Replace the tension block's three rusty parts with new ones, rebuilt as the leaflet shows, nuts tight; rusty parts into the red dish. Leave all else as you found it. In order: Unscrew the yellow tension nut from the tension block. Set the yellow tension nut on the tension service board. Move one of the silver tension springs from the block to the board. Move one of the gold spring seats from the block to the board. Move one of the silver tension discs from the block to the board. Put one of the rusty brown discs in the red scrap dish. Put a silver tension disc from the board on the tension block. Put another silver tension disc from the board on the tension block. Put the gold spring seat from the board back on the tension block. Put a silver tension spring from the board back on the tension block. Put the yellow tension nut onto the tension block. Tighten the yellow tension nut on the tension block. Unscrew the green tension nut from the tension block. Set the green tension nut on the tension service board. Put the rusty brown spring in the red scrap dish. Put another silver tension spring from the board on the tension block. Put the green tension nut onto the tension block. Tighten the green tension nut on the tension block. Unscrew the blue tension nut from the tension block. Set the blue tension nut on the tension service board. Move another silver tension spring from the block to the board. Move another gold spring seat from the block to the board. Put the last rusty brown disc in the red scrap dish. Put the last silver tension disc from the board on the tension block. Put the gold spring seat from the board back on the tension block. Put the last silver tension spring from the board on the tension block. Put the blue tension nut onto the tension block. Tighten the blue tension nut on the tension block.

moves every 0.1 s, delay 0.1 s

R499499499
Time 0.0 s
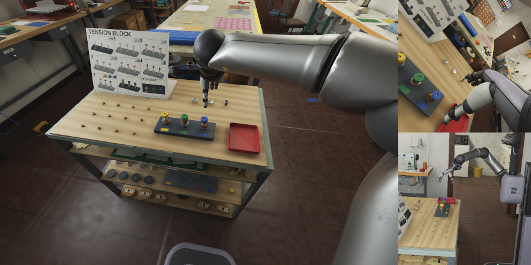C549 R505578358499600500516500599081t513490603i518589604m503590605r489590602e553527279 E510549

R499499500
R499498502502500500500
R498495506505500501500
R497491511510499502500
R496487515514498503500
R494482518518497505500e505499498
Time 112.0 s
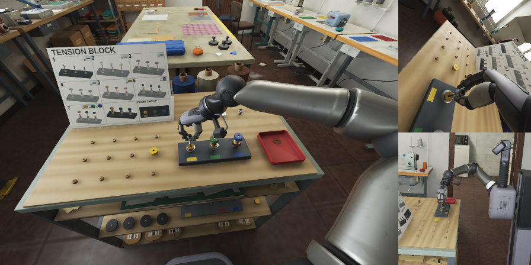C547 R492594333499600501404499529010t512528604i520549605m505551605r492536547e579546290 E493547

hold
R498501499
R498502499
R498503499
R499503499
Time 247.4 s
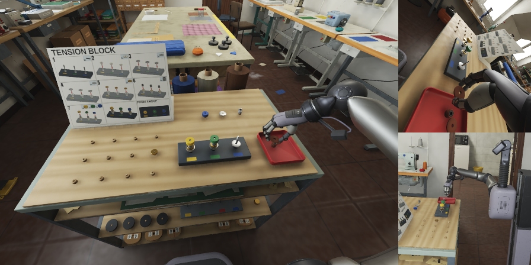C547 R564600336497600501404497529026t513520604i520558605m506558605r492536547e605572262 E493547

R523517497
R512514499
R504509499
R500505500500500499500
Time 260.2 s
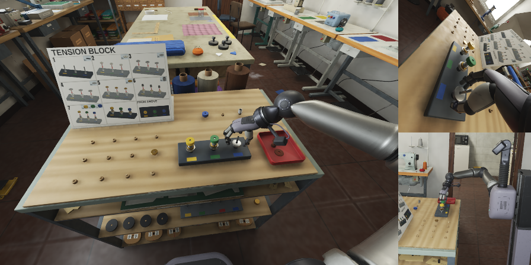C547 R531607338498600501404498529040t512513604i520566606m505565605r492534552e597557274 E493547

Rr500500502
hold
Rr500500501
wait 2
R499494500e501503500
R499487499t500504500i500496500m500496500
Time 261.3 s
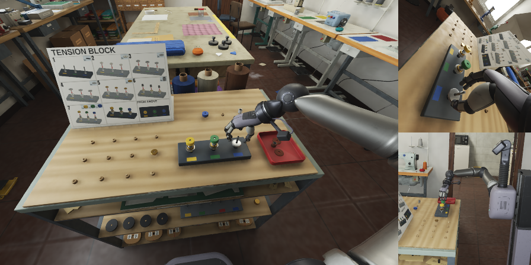C547 R531599338498600501404498528034t512516604i520562606m505563605r492534555e597555274 E493547

R473474498t500501500i500500499m500499500r500500501
R457479497i500501500r500500501
R444485497500499500500t500497501m500502501r500500501
R437490497m500501500
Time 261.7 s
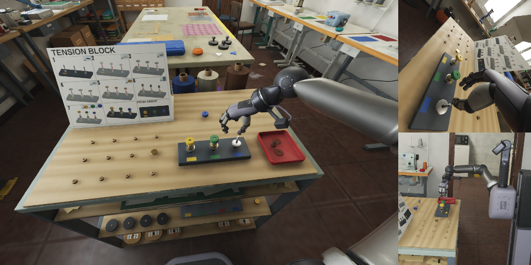C547 R521590338498600501404498528030t513518604i520561605m505561605r492534556e590547278 E493547

R435495496
R434499496
R433503495e458481525
R433507496500499501500
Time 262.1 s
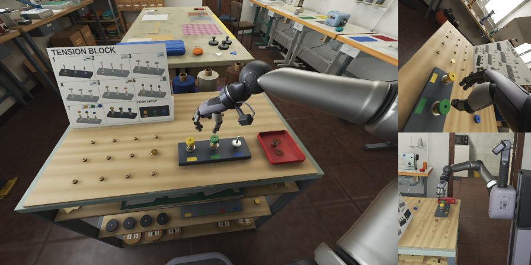C547 R499588337499600500404499527032t513517605i520561605m505562605r492534556e577538286 E493547

R434512496
R436516496
R439521496
R443526496501499500500
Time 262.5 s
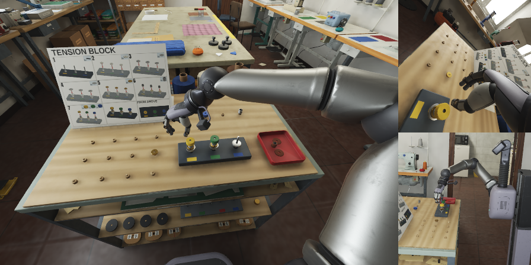C547 R477593335498600500404499526032t513517605i520561605m505562605r492534555e560535293 E493547

R452531497
R463533498
R476531498
R485528498
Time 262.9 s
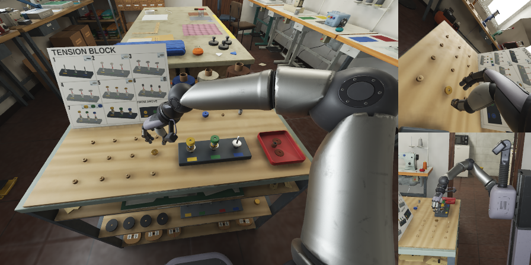C547 R462603334499600500403499525032t513517605i520561605m505562605r492534555e547536298 E493547

R492521499
R497515499500499500500
hold
R500503499
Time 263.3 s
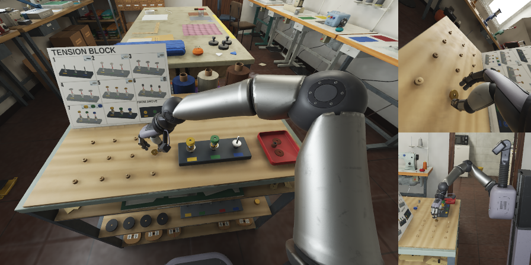C547 R459610334499600500403499525032t513517605i520561605m505562605r492534555e544538300 E493547

hold
hold
R499504500
R499507500
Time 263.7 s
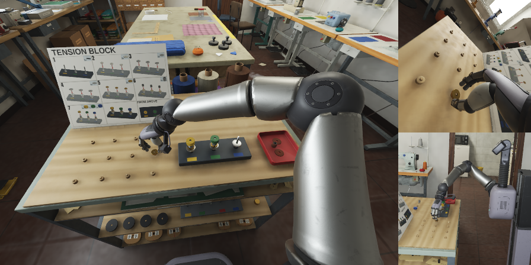C547 R459611334499600500403499525032t513517605i520561605m505562605r492534555e544538300 E493547

R499510500
R500509500
R500507499
R500504499
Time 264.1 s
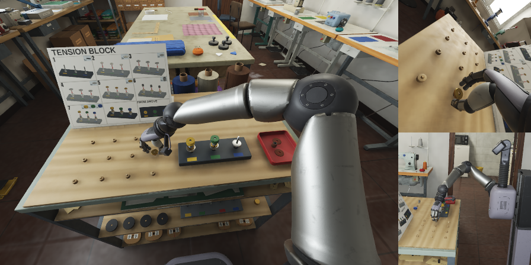C547 R459614334499600500403499525032t513517605i520561605m505562605r492534555e543539301 E493547

hold
R499501499
Rt500505500i500497500m500496500
Rt500506500i500496500m500495500
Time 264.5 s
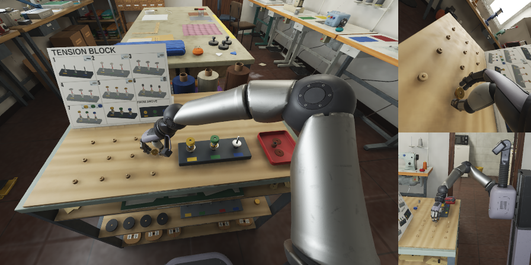C547 R459615334499600500403499525028t513519605i520560605m505560605r492534555e543540301 E493547

Ri500496500
Rt500505500i500496500m500495500
Rt500504500i500496500m500495500
Ri500496500
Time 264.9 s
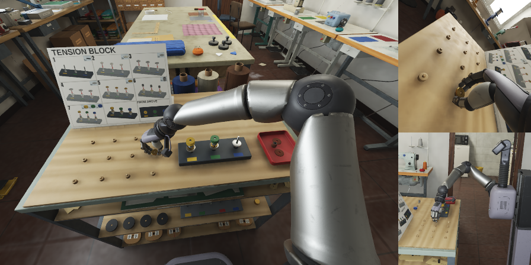C547 R459615334499600500403499525020t513523605i520556605m505556605r492534555e543540301 E493547

Rt500503499i500499500m500499499
Rt500507498m500498499r500500497
Rt500508497i499499499m500498498
R500498499t500507498
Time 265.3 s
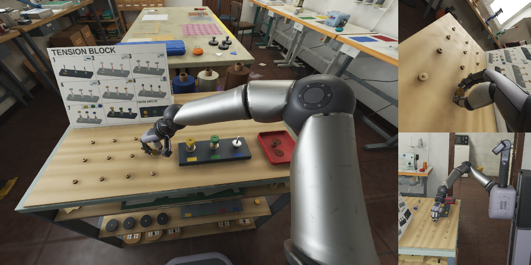C547 R459615334499600500403499525018t513525604i520556605m505556605r492534553e543540301 E493547

R500497499t500507498i499496499m500495498r500500498
R500495499r500500498
R499494500r500500498
R499493500i500496499m500495499r500500498
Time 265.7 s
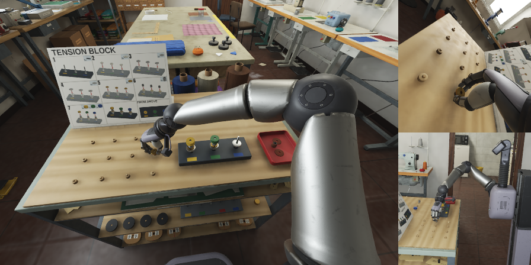C547 R459614334499600500403499525018t513525604i519555605m505555605r492534551e543539301 E493547

R500491500
R501484499r500500498
R504475499
R512463500500501501500e520491490
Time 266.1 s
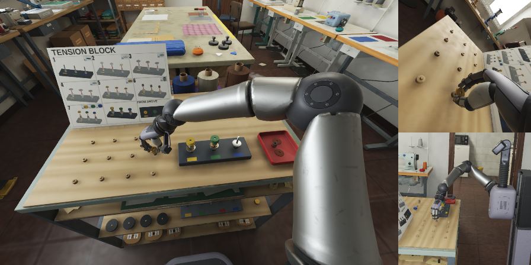C547 R459609334499600500403499525017t513525604i520555605m505555605r492534549e545537300 E493547

R523456500r500501499e529491487
R537456501500501500500e539492484
R548461501e546496482
R556471502t500508498m500495498r500501499e550501480
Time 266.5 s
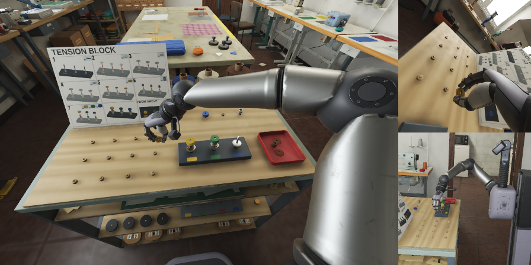C547 R470595335498600501403498526017t513525604i520555605m505555605r492535548e557535295 E493547

R561479502500501500500t500510498i499496499m500494498e551507479
R563487503t500511497i499495499r500501499e551512478
R564492503e549516478
R565498503500501499500e546520477
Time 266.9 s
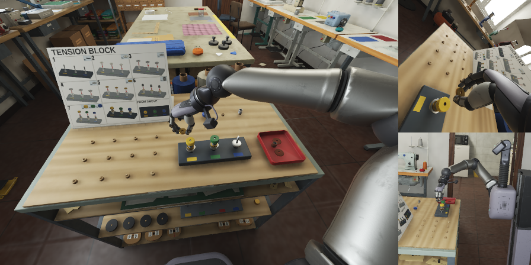C547 R494589336497600501404497527017t513525604i520554605m505555605r492536547e574538288 E493547

R565501503
R564505502
R561507502
R555509502499501499500
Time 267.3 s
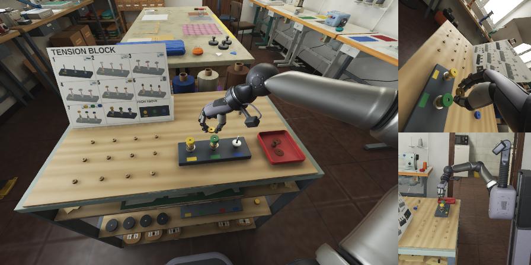C547 R514590337498600501404497527017t513525604i520554605m505555605r492536547e588546279 E493547

R549510502
R539510502
R530510502t501509498
R518510501t501507498i500497499m500495498
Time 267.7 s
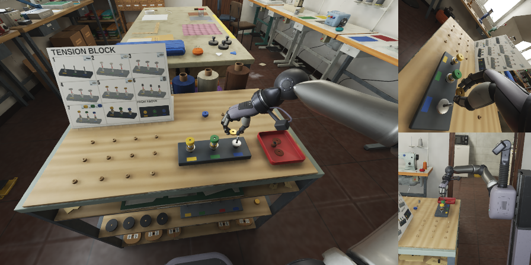C547 R528594338498600500404498528017t513525604i520554605m505555605r492536547e595553274 E493547

R509508500
R503505500
hold
hold
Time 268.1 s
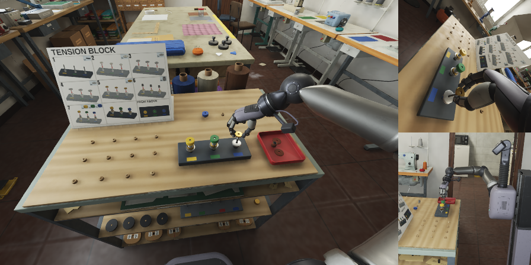C547 R531596338498600500404498528017t513525604i520554605m505555605r492536547e596554273 E493547

R499500499
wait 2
R499500499501501500500
R500502499
hold
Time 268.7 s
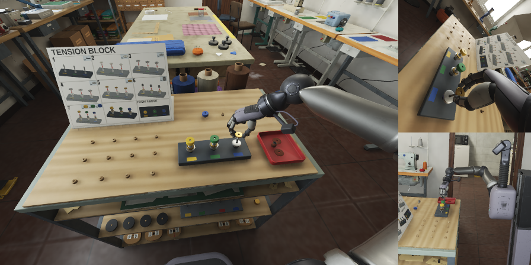C547 R531596338498600501404498529017t513525604i520554605m505555605r492536547e597555273 E493547

R499503500
R499503500
R499503500
R499502499
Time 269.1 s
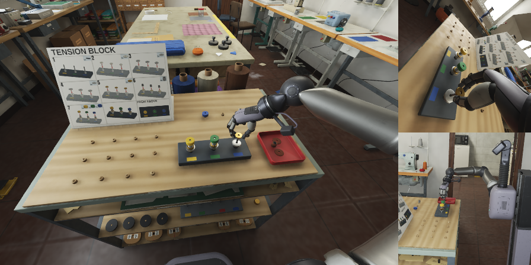C547 R531598338498600501404498529017t513525604i520554605m505555605r492536547e597555273 E493547

hold
hold
hold
R499502500
R499505500
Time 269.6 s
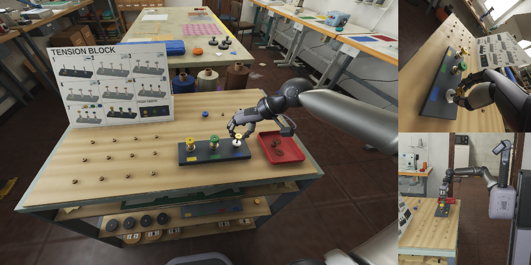C547 R531598338498600501404498529017t513525604i520554605m505555605r492536547e597555273 E493547

R499508500
R499510499
R499511499
R499512499
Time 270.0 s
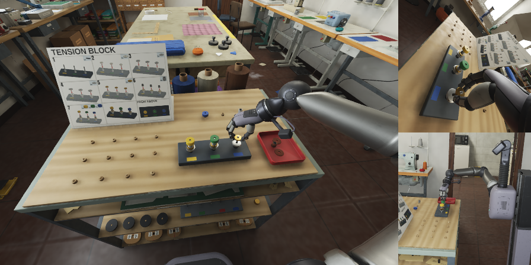C547 R531601338498600501404498529017t513525604i520554605m505555605r492536547e597556273 E493547

R499511500
R499509500t500506499i499498500m500497499
Rt500502500i500499500m500499500
Rt500499500i500501500m500501500
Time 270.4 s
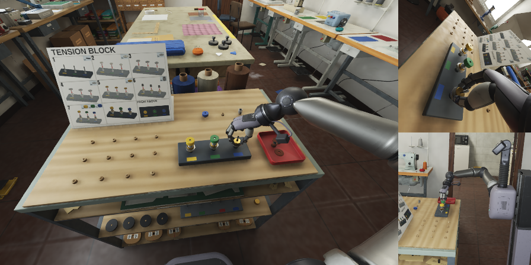C547 R531604338498600501404498529018t513524604i520555605m505554605r492536547e597557273 E493547

Rt500498500i500502500m500503500
Rt500497500i500504500m500504501
Rt500496500i500505500m500506501
Rt500494500i500505500m500507501r500499504
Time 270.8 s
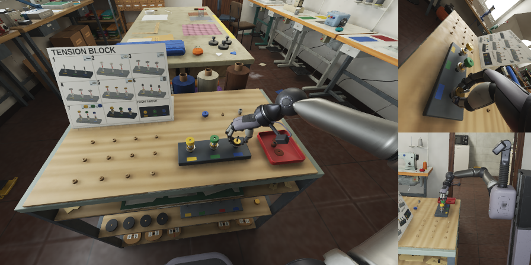C547 R531605338498600501404498529024t513521605i520558605m505556604r492536547e597557274 E493547

Rt500494500m500508501r500498505
Rt500497500r500498506
Rm500501500r500499504
Rm500499500r500500503
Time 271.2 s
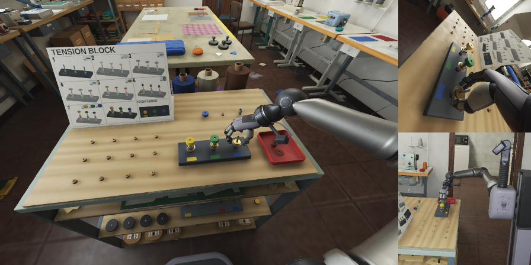C547 R531605338498600501404498529034t513516605i520561605m505563605r492534552e597557273 E493547

Rt500501500r500500502
Rm500499500
Rr500500501
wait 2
R500493499500502500500
R500486499500504500500t500502500i500498500m500497500
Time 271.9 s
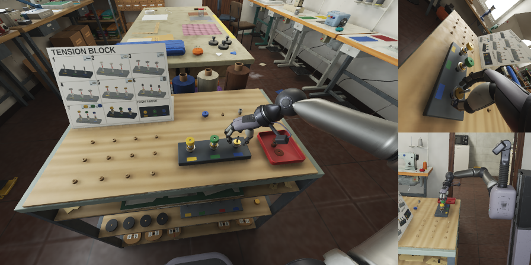C547 R531604338498600501405498530032t513517605i520561605m505562605r492534555e597557273 E493547

R499477499500506500500t500505499m500498500
R499472501500509500500t499502500m500498500
R502475510500510500500t500504500i500498500m500498500e497493501
R505483522500511500500t500499500i500499500m500499500
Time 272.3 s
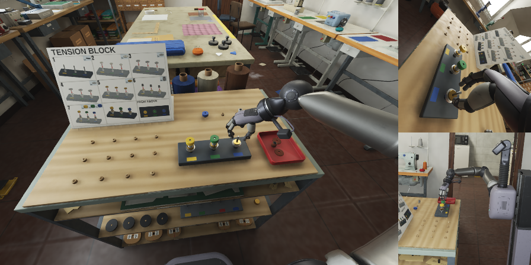C547 R531596339498600501408498538027t513520604i520559605m505560605r492534555e597555272 E493547

R510494539500511500500t500499500
R513501553500511500500
R515507561500511500500
R516510564500511500500
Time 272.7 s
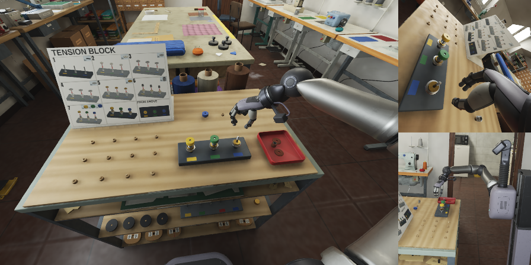C547 R536596358498600500414498551027t513520604i520559605m505559605r492534555e591551279 E493547

R517513565500511500500
R517514564501511499500
R515515558501511499500
R513516551501511500500
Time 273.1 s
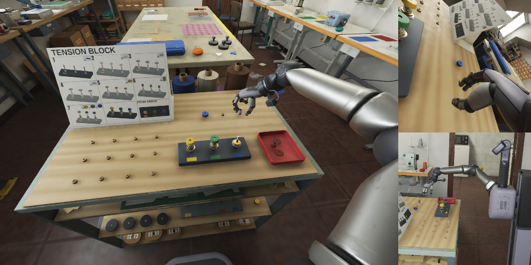C547 R541600377498600500421499561027t513519604i520559605m505559605r492534555e580553293 E493547

R510516541501511500500
R508515531501511500500
R505513520501509499500
R503509511501506499500
